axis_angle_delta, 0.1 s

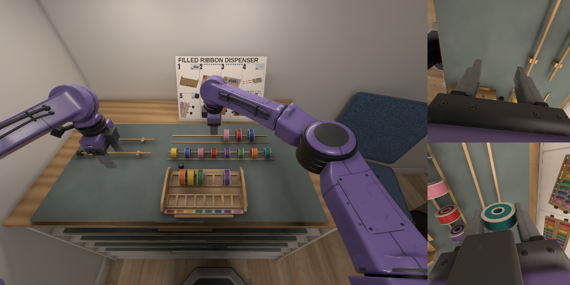R 660 0 100, 26 0 -97, 97 0 26, 55. L 467 323 145, 0 0 -100, 100 0 0, 57. Base. Camera 129 0 594, 66 0 -75, 0 -100 0

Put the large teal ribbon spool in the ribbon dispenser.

right position: -4.4 0.4 0.0; rotation: -0.14 -0.86 0.49 0.1; gripper: 4.5
left position: 0.0 0.0 0.0
base: 0.0 0.0 0.0
